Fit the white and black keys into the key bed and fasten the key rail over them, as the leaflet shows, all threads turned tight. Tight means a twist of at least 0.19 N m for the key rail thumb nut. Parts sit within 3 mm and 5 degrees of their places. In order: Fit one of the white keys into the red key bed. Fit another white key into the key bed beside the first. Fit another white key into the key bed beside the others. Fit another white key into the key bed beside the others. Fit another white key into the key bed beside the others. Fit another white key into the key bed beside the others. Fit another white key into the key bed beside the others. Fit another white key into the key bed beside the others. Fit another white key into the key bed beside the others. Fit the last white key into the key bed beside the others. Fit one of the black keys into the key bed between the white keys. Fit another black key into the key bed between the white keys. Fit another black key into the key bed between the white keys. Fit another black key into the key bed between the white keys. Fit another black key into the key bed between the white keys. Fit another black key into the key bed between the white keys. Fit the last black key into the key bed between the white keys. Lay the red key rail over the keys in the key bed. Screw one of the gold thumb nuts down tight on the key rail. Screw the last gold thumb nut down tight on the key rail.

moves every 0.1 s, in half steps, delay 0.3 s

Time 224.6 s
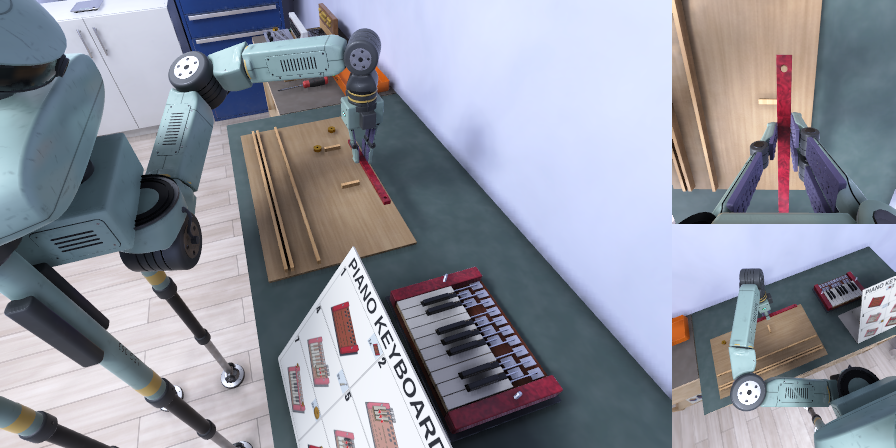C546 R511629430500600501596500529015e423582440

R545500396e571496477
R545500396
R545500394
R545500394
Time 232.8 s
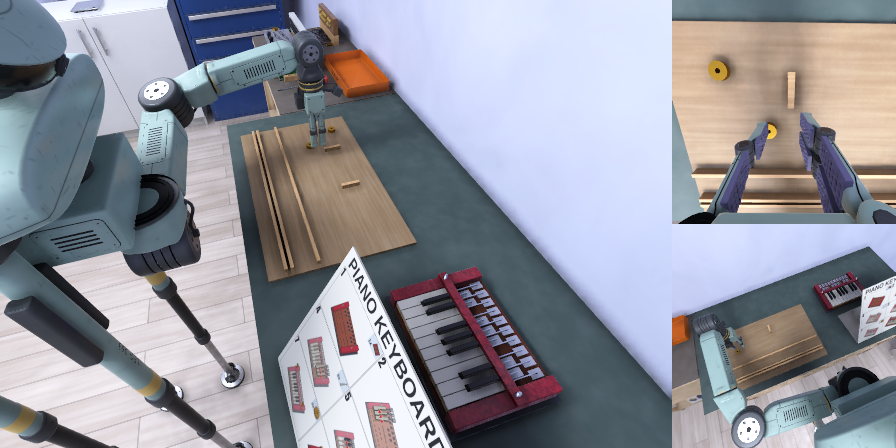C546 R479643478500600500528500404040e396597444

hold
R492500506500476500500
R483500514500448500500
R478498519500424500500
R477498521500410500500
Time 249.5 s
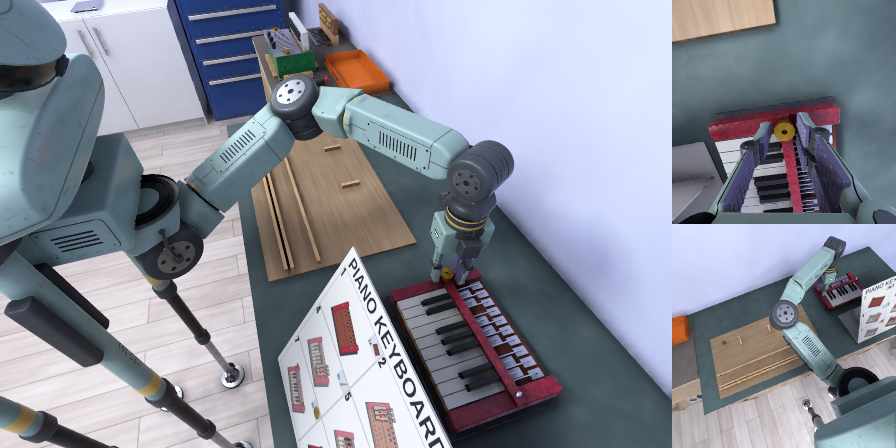C546 R547640350500600500597500522032e479583409

hold
R500500500500500500486
hold
hold
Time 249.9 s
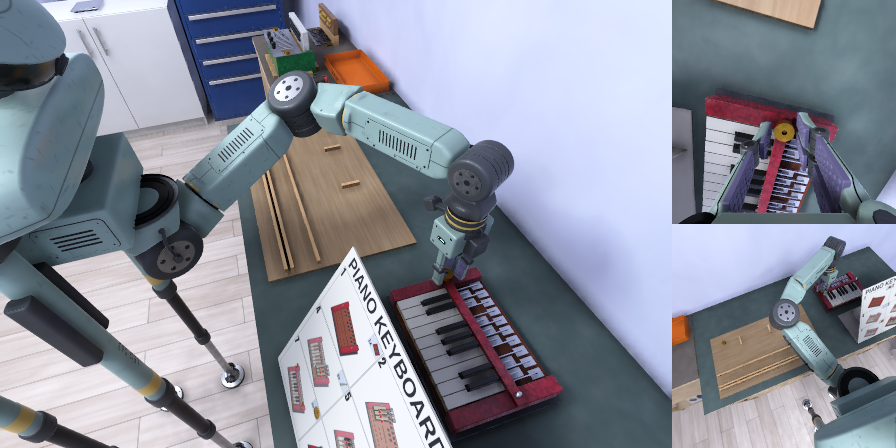C546 R547640351500600500587500549032e478582409

hold
hold
hold
R500500500500508500500
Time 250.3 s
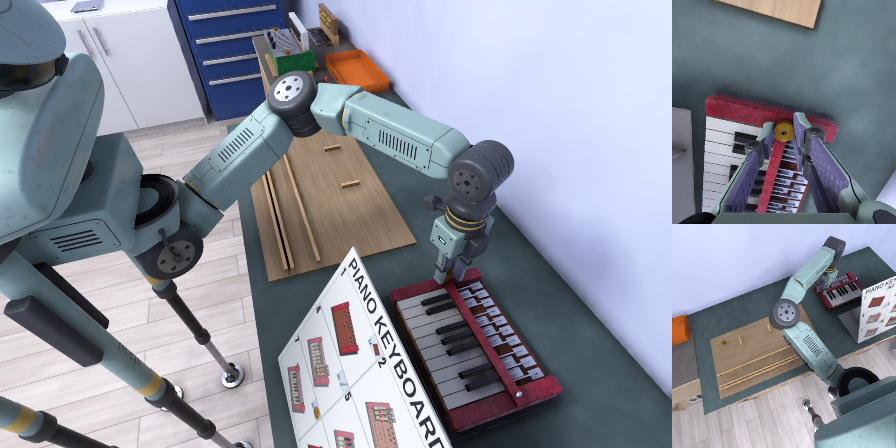C546 R547640351500600500587500550023e478582409

R500500500500544500500
R498500499500584500500
R498500499500604500500
R498500499499608502500
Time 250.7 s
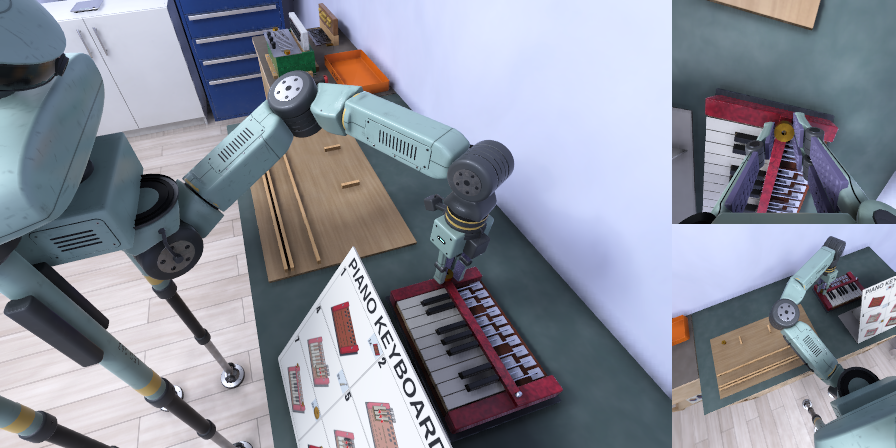C546 R547640351500600500588500548022e478582409

R498500499499608502500
R498500499500608500500
R498500499500608500500
R498500499499610502500
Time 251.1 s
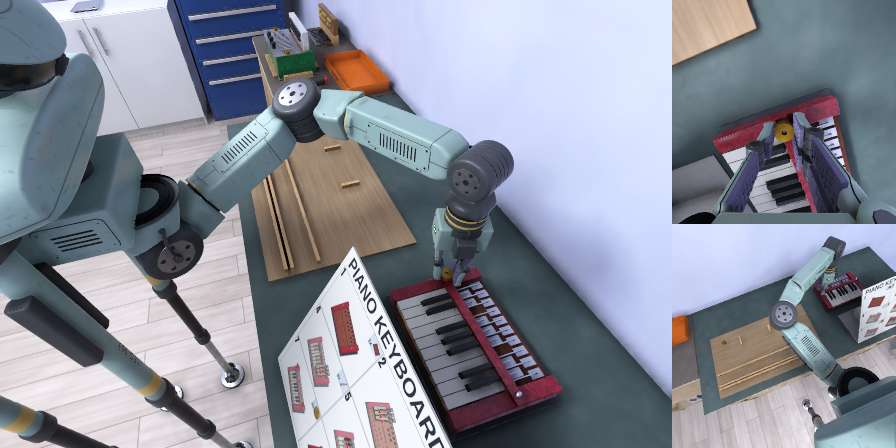C546 R547640351500600500599500483022e480586410

R498500499499610502500
R498500501499610502500
R498500501500608500500e510528501
R498500501500610500500
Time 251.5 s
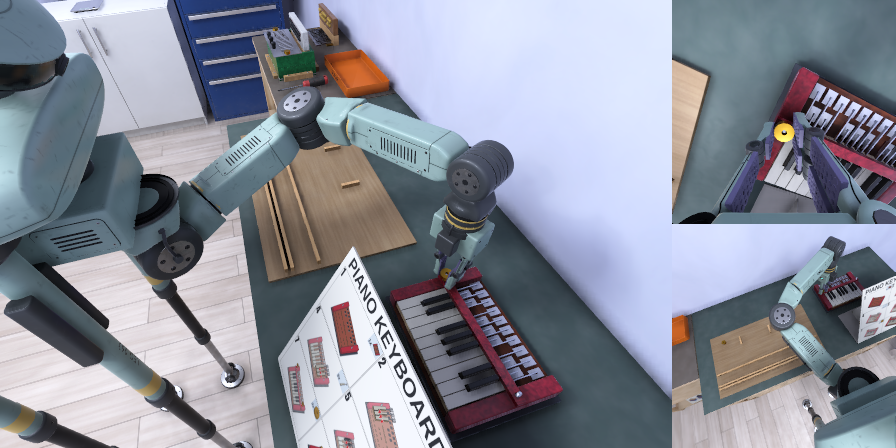C546 R547640351500600500559500419022e481591411

R498500501499610502500
R498500501501608502500e501498498
R498500501502610501500e496490501
R499500502500608500500
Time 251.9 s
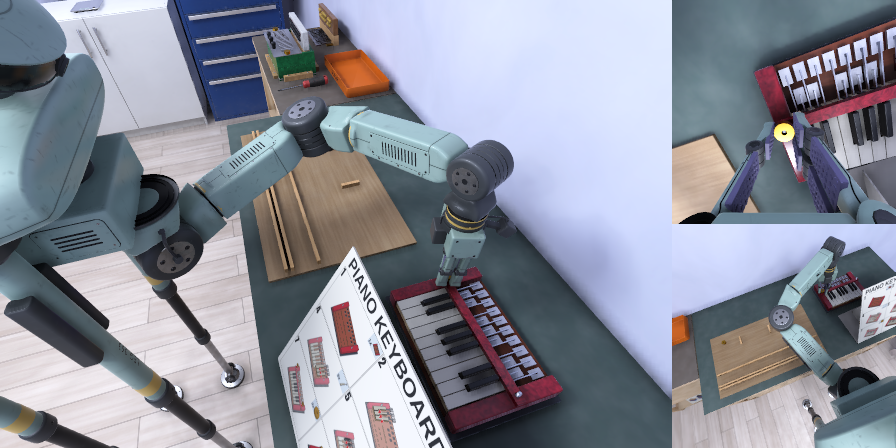C546 R547640351501600500484500401022e482596412

R499500502500610500500
R499500502502610501500e505508497
R499500502502610501500e499488498
R499500502500610500500
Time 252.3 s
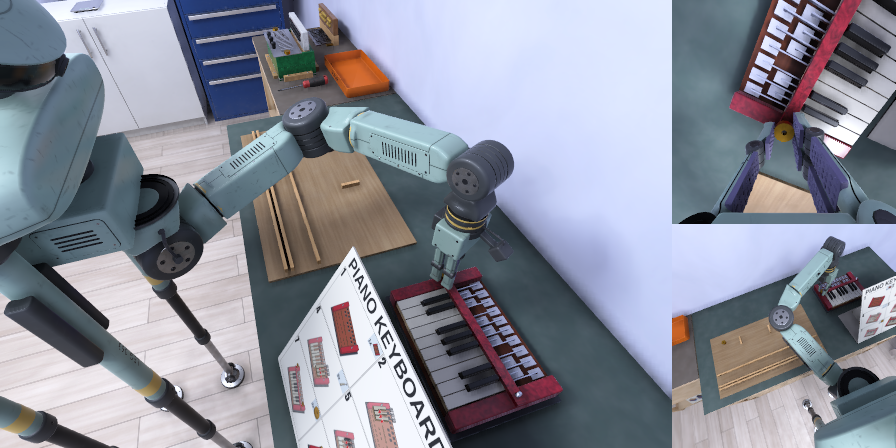C546 R547640351500600500420500440022e483597412

R499500502500608500500
R499500502502610501500e502506499
R499500502502610501500e497484497
R502500501500608500500
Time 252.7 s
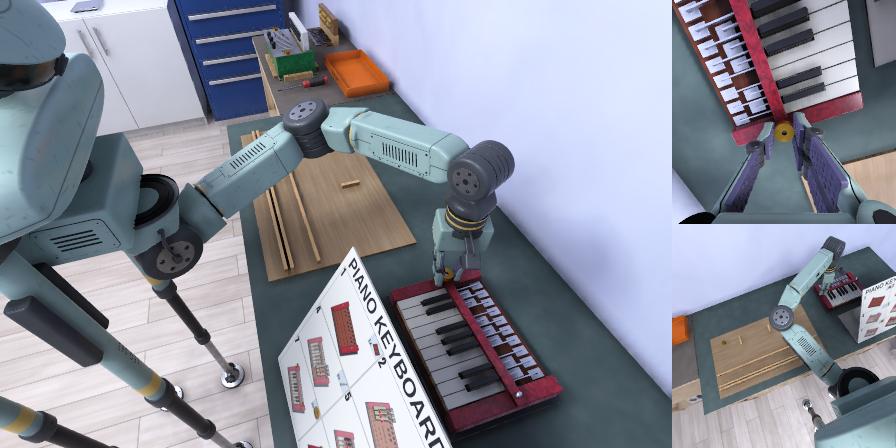C546 R547640351500600500401500514022e483597412

R502500501500610500500
R502500501500608500500
R500500500500608500500e498490499
R500500500500608500500
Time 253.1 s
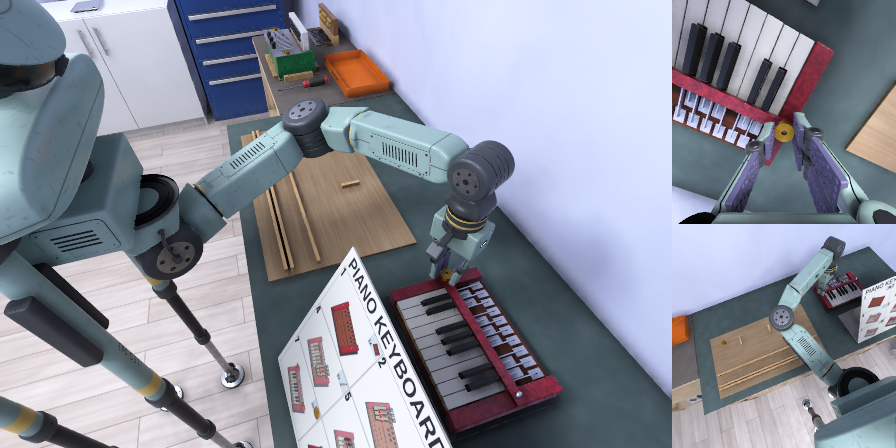C546 R547640351500600500440500580022e483596412

R500500500500610500500
R500500500500602500500
R500500500500566500500
hold
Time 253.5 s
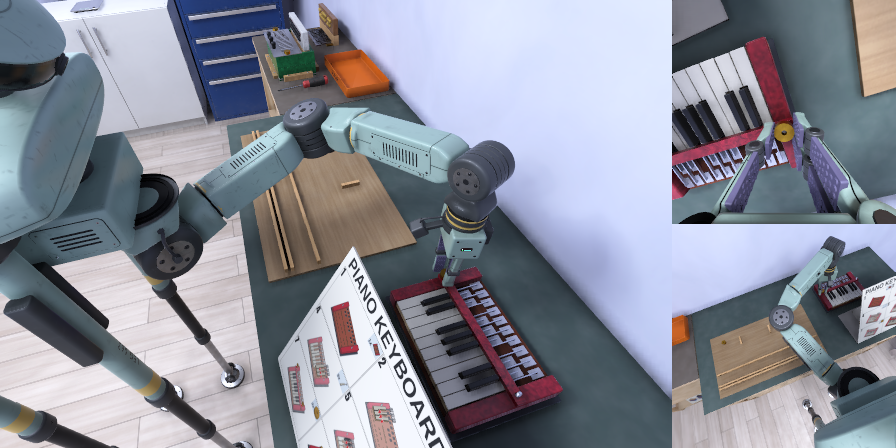C546 R547640351500600500513500599022e483597412

R500500500500504500500
hold
R500500500500500500510
R500500500500500500509
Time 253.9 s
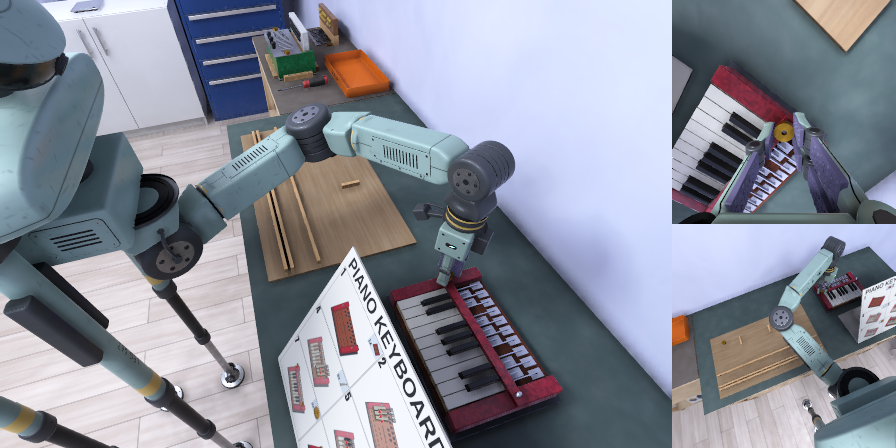C546 R547640351500600500558500581022e484599412

hold
hold
R500500500500492500500
R500500500500456500500
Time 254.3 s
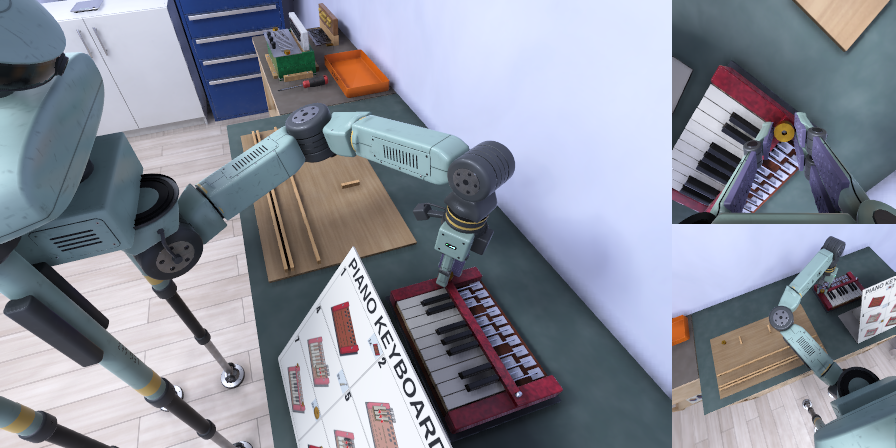C546 R547640351500600500559500581030e484599412

R500500500500418500500
R502500501500396500500e492476500
R502500501500392500500
R500498500500390500500
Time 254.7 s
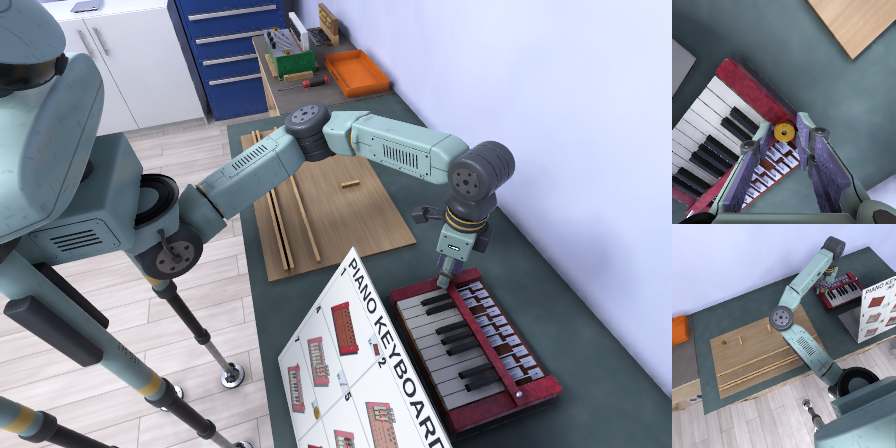C546 R547640351500600500541500591032e484599412

R500498500500392500500
R500500500500392500500
R500500500500392500500
R500500500500392500500
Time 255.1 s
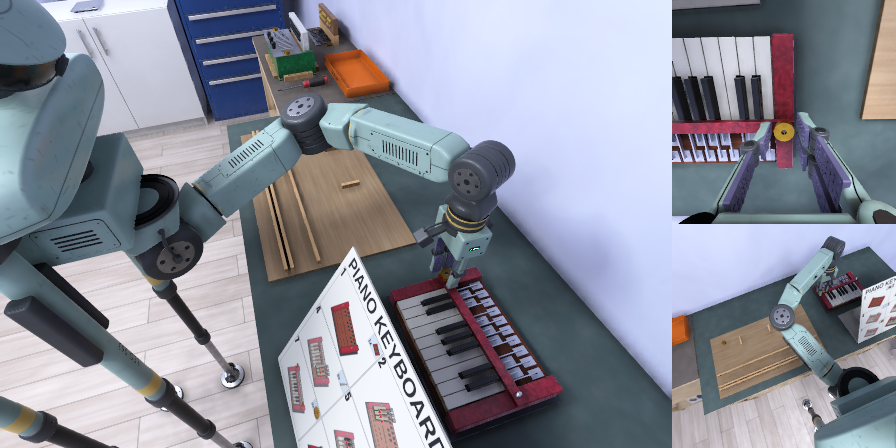C546 R547640351500600500465500594032e482594411

R500500500500390500500
R499500502500392500500
R499500502500392500500e494488500
R500500500500392500500e500500500
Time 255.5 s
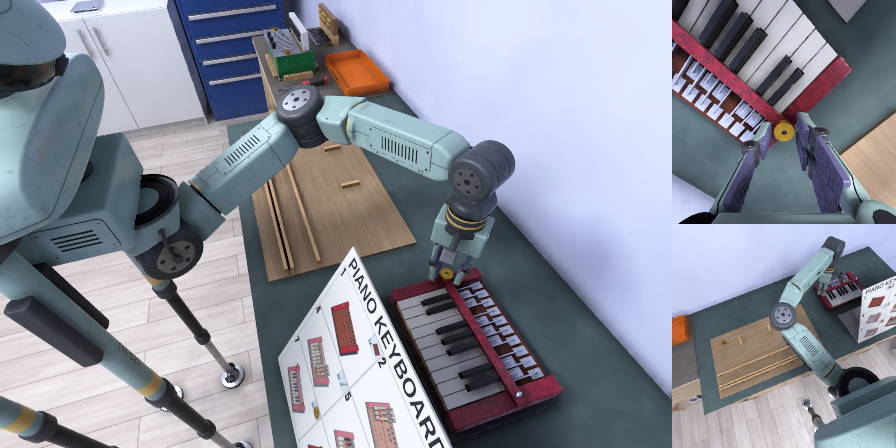C546 R547640351500600500409500542032e481589411

R500500500500390500500
R500500500500392500500e502504501
R498498501500392500500e501504502
R500502500500390500500
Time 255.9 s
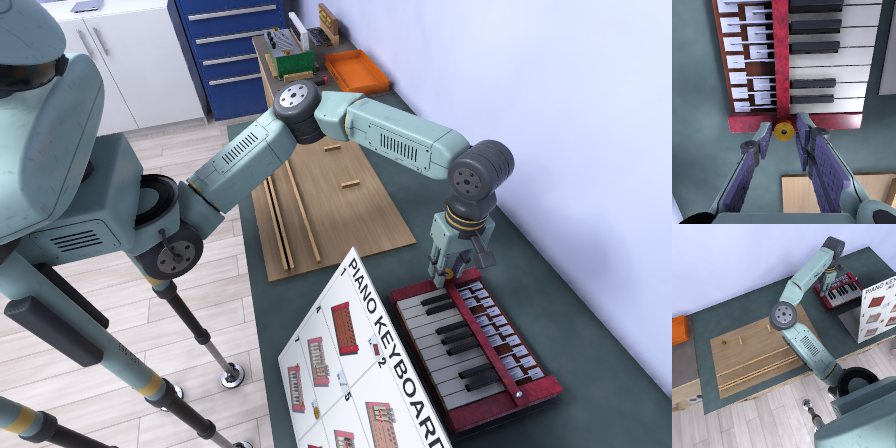C546 R547640351500600500406500467032e480587410

R500500500500392500500e500500500
R498500499500392500500e502504501
R500500500500392500500e500500500
R500500500502390501500e502506501
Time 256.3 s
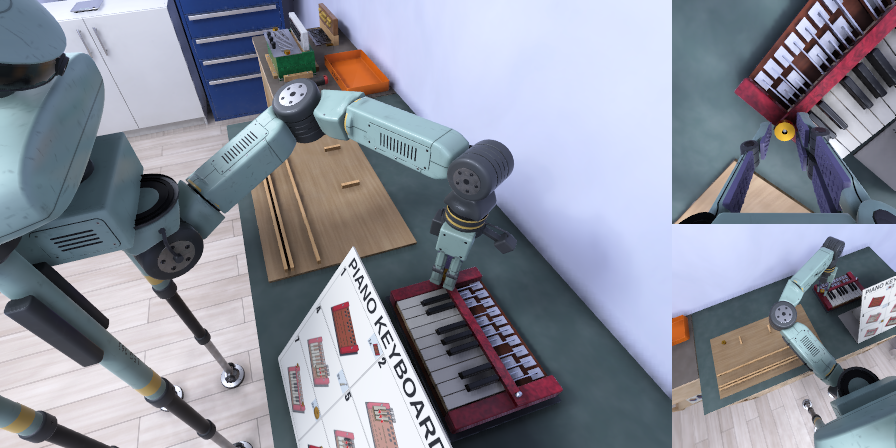C546 R547640351500600500457500410032e479586411

R498500499500392500500
R498500499500392500500e498494499
R500498500500392500500e500502500
R501500498500390500500
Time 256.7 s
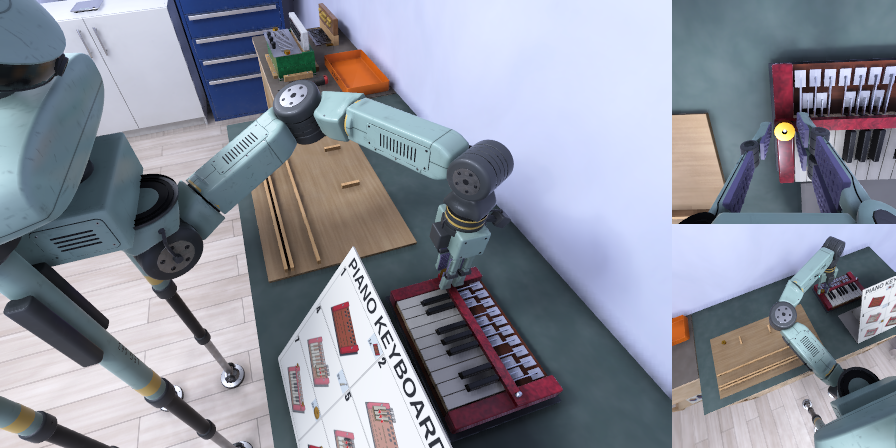C546 R547640351500600500533500405032e480587411

R500502500500392500500e502504499
R500498500500392500500e504506501
R501500498500392500500
R501500498500390500500
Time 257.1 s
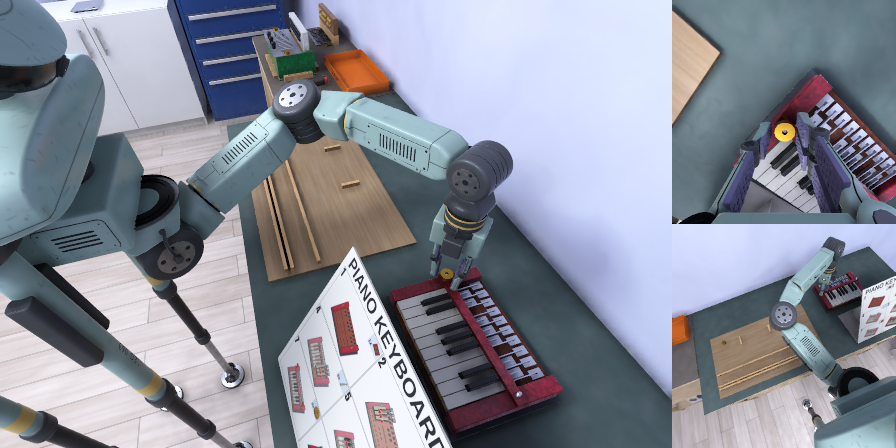C546 R547640351500600500590500456032e479586411

R500500500500398500500
R500500500500432500500
hold
R500500500
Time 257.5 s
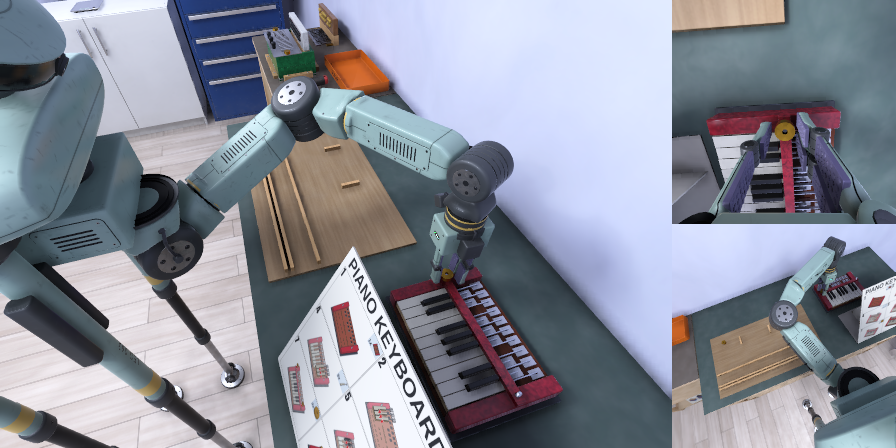C546 R547640350500600500595500530032e479585410

hold
R500500500500500500486
hold
hold
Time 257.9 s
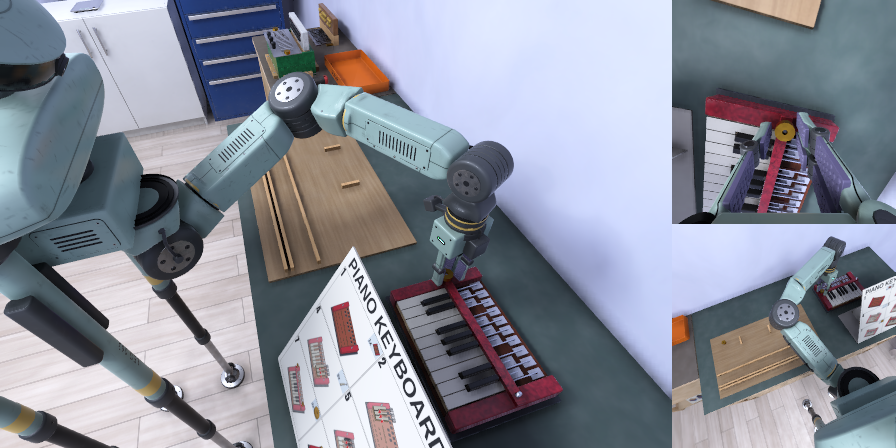C546 R547640351500600500587500549032e478582409

hold
hold
hold
R500500500500508500500
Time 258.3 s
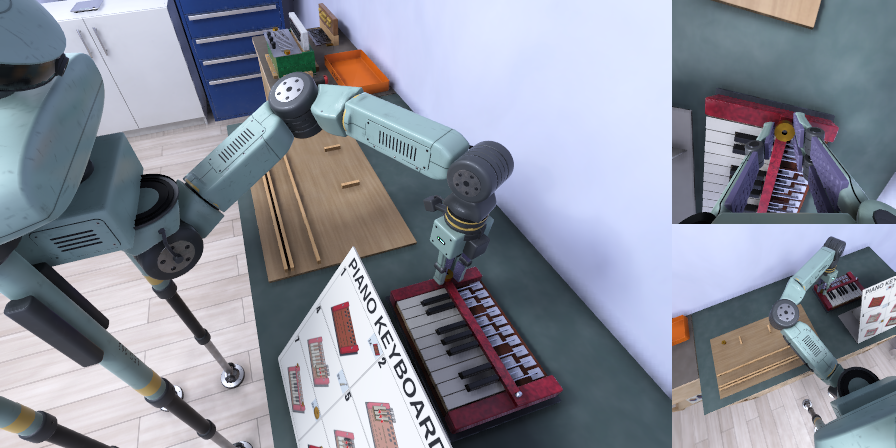C546 R547640351500600500587500549023e478582409

R500500500500544500500
R500500500500582500500
R500500500500604500500e510532509
R500500500500610500500
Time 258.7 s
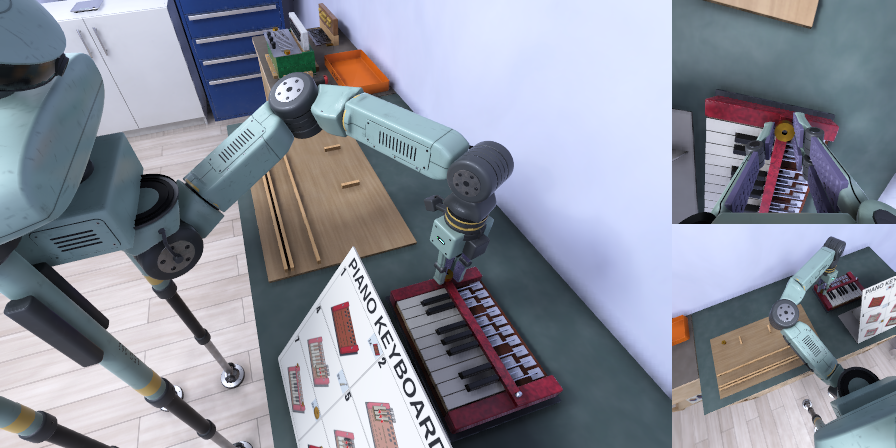C546 R547640351500600500589500545022e478583409

R500500500500612500500
R500500500500608500500
R500500500499608502500
R500500500499610502500
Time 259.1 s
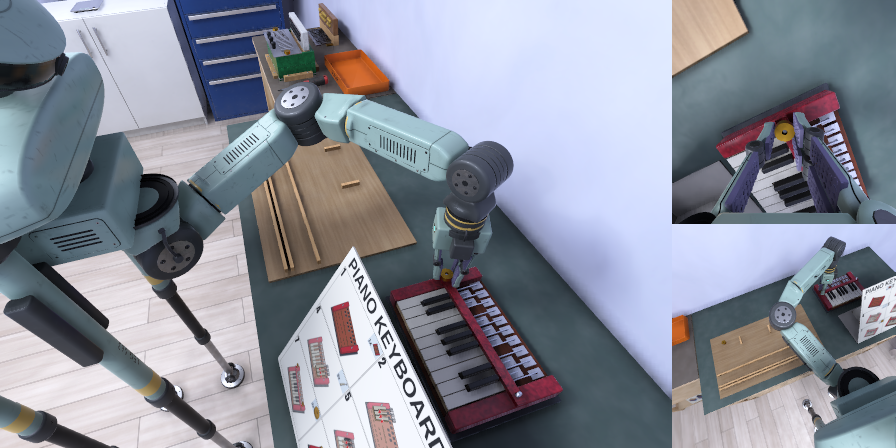C546 R547640351500600500596500473022e480588411

R500500500500608500500
R500500500500608500500
R500500500500610500500
R500500500500608500500e506524502
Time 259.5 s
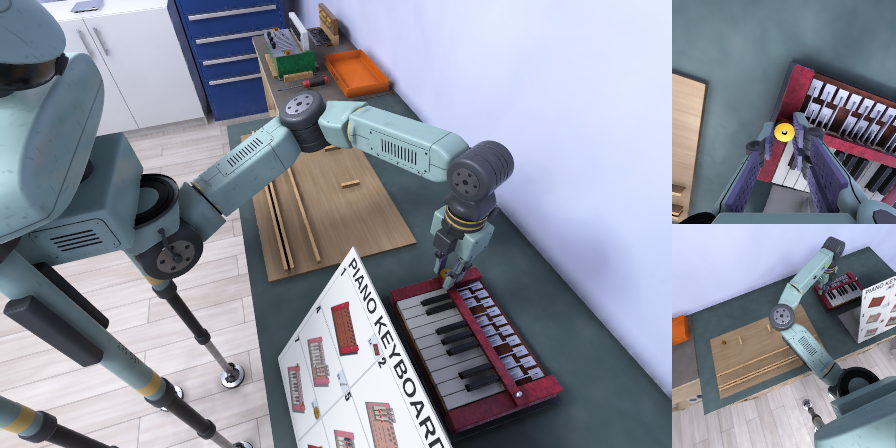C546 R547640351500600500550500413022e482593412

R500500500500608500500
R500500500500610500500e498496499
R500500500500608500500
R500500500500610500500
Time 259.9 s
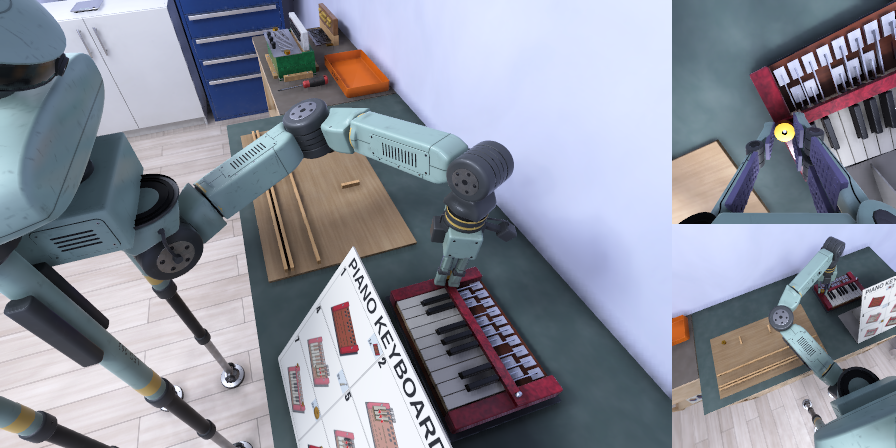C546 R547640351500600500474500403022e483597412

R500500500500608500500e502506501
R500500500500608500500e498490499
R500500500500608500500
R500500500500608500500
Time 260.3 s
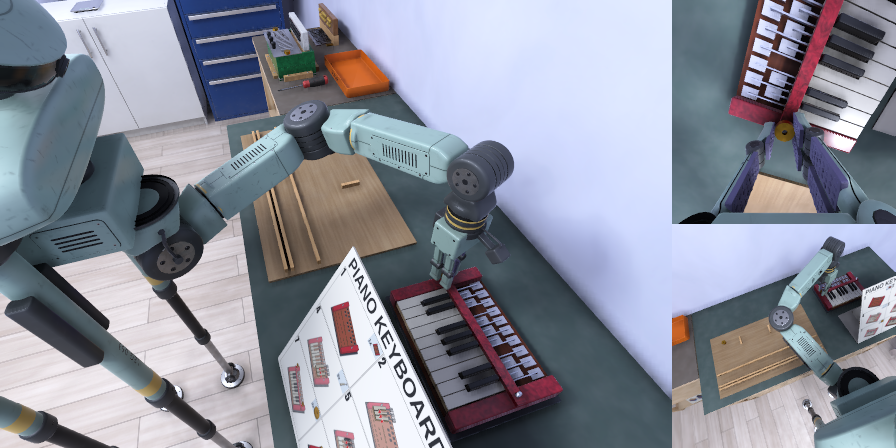C546 R547640351500600500414500449022e483598412

R500500500500608500500e502504499
R500500500500610500500e496486499
R500500500500608500500
R500500500500610500500
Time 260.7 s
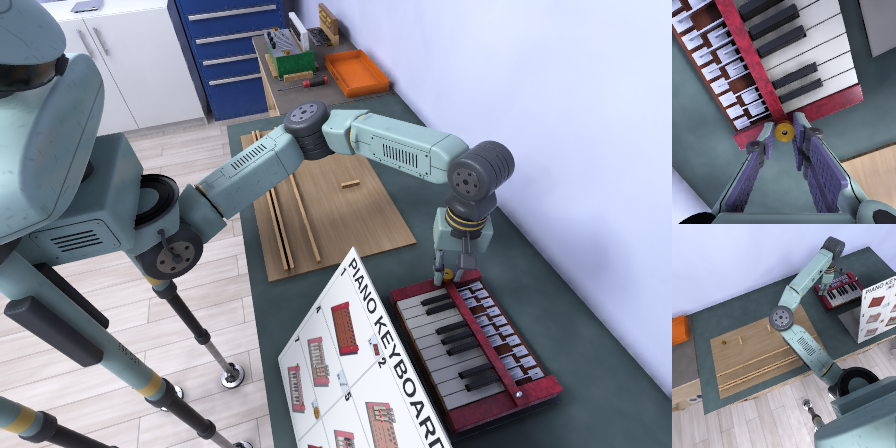C546 R547640351500600500403500525022e483598412

R500500500500608500500
R500500500500606500500e496490501
R500500500500608500500
R500500500501608498500
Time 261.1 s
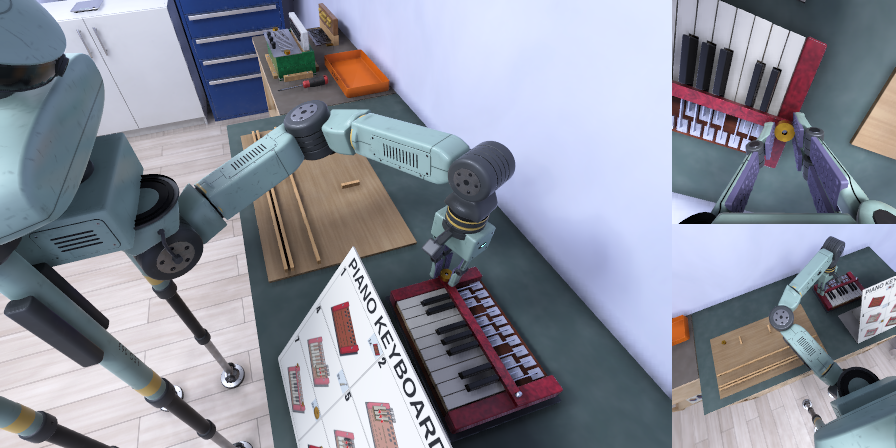C546 R547640351500600500449500586022e483598412

R500500500501610498500
R499500502500600500500
R500498500500564500500
R500498500500528500500
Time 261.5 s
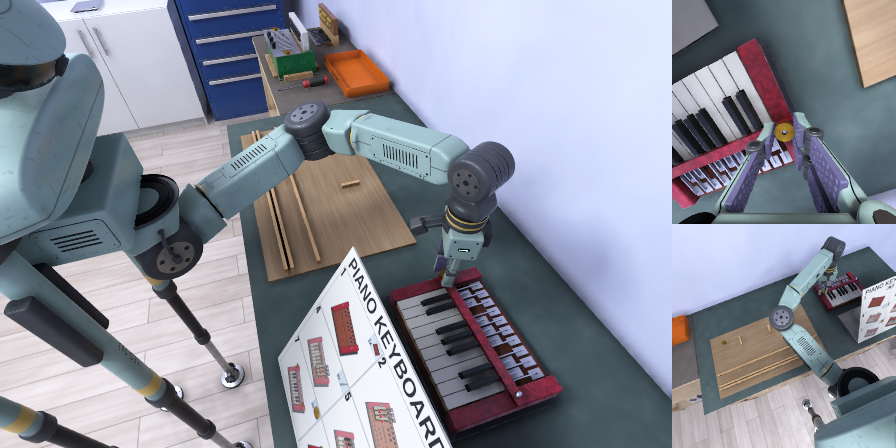C546 R547640350500600500524500597022e483598412

hold
hold
hold
hold
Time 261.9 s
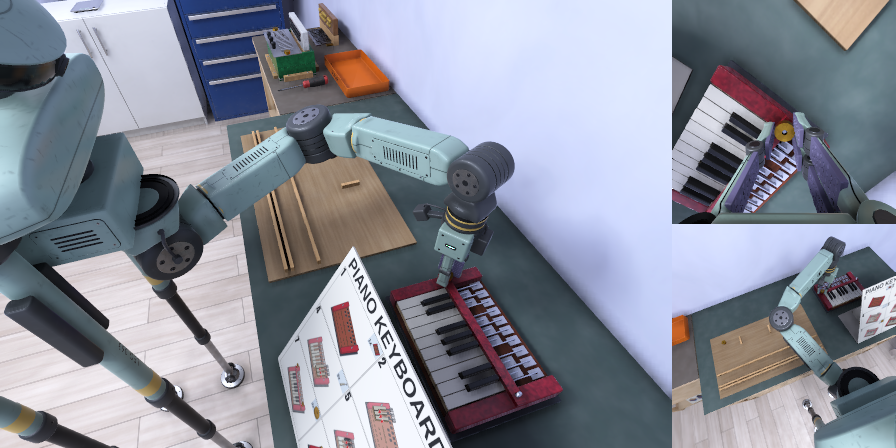C546 R547640350500600500559500581022e484600412

hold
hold
hold
R500496500500500500510
R500496500500500500509
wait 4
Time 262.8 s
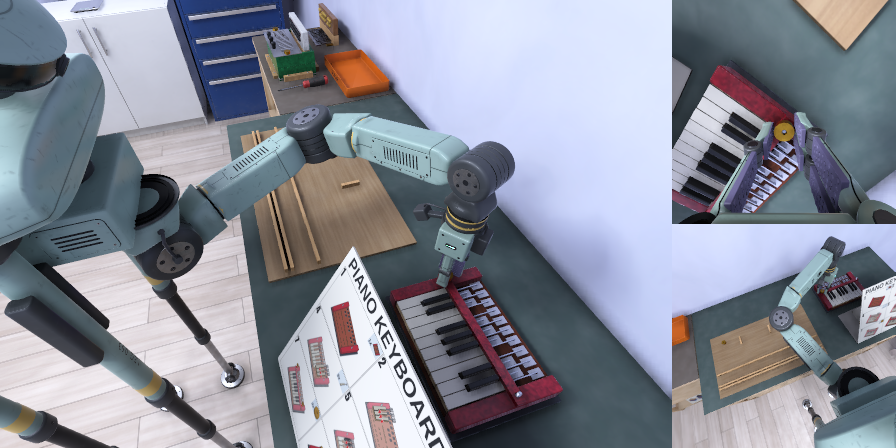C546 R547640351500600500559500581029e484600412

R500502500500476500500
R500502500500434500500
R500500500500404500500
R501500502500394500500
R501500502500390500500
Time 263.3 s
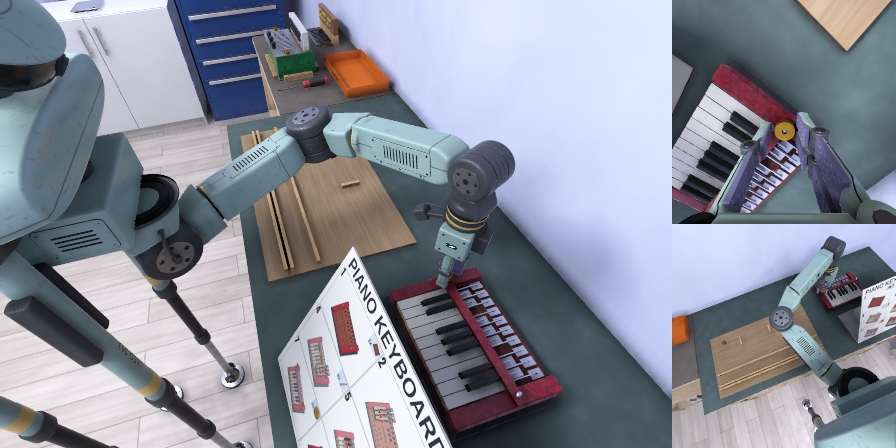C546 R547640350500600500554500584031e484599412

R500500500500392500500e492474498
R500500500500392500500
R500498500500392500500
R502500501500392500500
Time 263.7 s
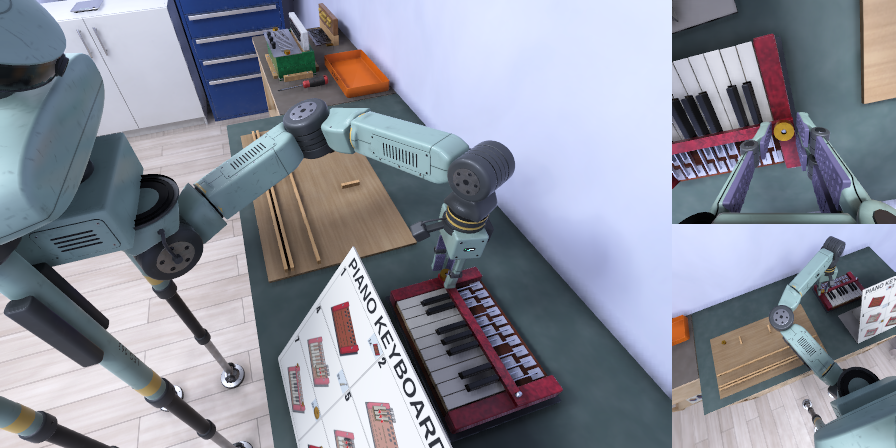C546 R547640351500600500484500599031e483596412

R500500500500390500500
R499500502500390500500
R500498500500392500500
R500500500500390500500e494484498
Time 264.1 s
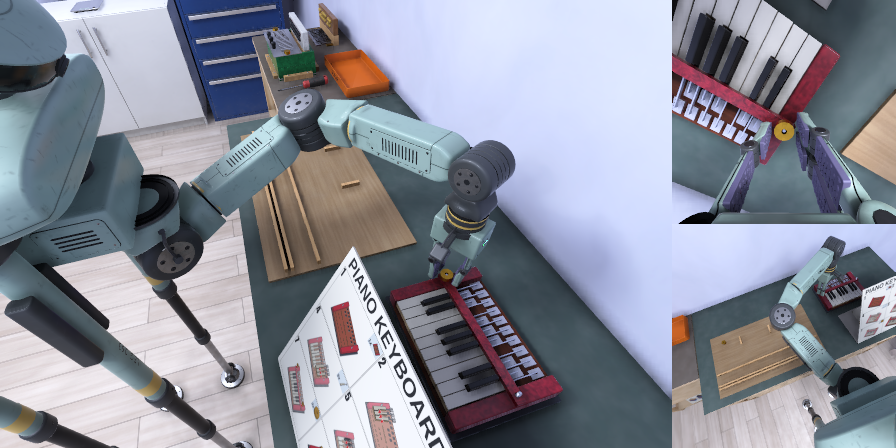C546 R547640351500600500420500560031e481591411

R500500500500390500500e499500502
R499500502500390500500
R499500502500392500500e498496501
R498500499501392498500e499504502
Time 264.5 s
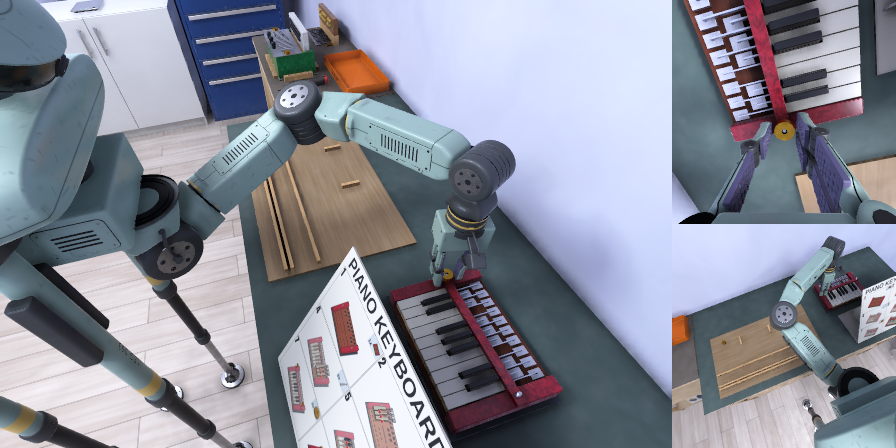C546 R547640351500600500401500486031e480587410

R498500499500392500500
R500500500500392500500e499504502
R500498500500392500500e501504502
R498502499500392500500
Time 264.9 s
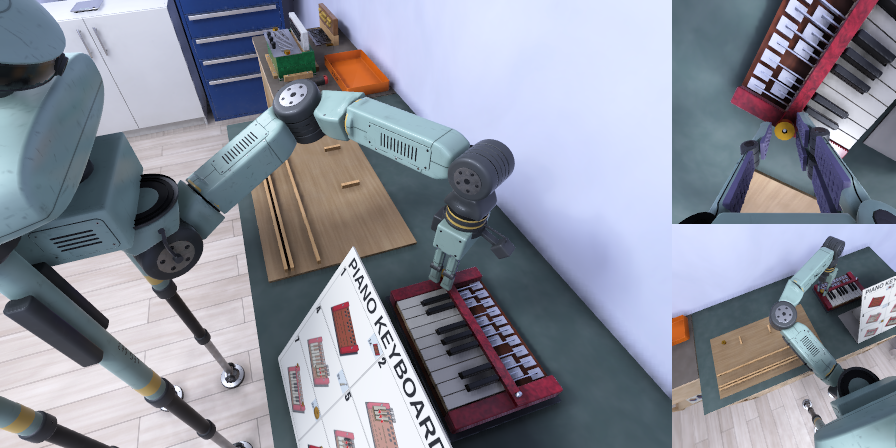C546 R547640351500600500440500420031e480587411

R498500499500392500500e500500500
R500500500500392500500e502504501
R500502500500390500500
R501500498500390500500e501498498
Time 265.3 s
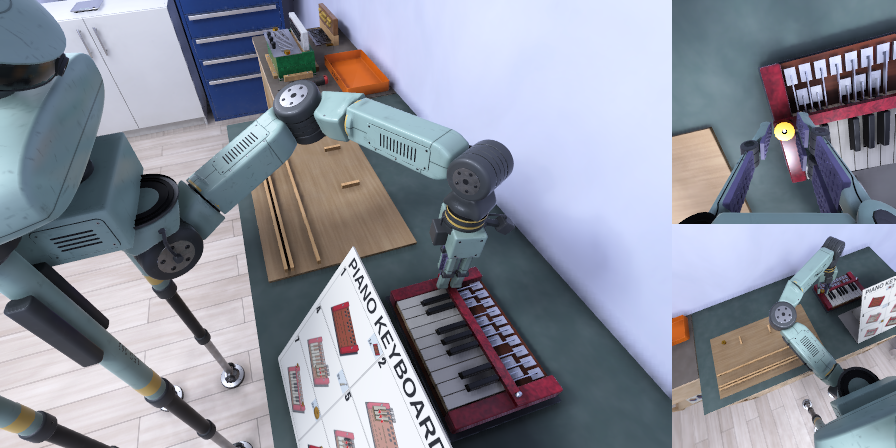C546 R547640351500600500514500401031e479586411

R499498498500390500500e502504499
R500500500500390500500
R500500500500392500500e502504501
R500500500500392500500
